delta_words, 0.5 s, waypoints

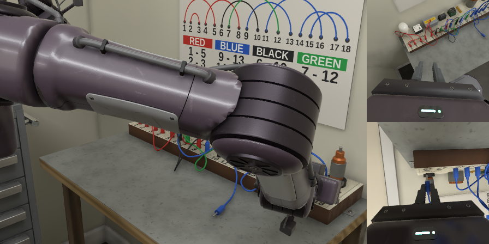R 310 423 776, 58 37 73, -78 0 62, 11. L -271 227 1114, 54 82 19, 20 9 -98, 24. Base. Camera 512, 0 34 94, 100 0 0

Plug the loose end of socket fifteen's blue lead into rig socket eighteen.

R down 1 away 1 tipaway 0 close 11 L right 1 tipaway 0 B500500500
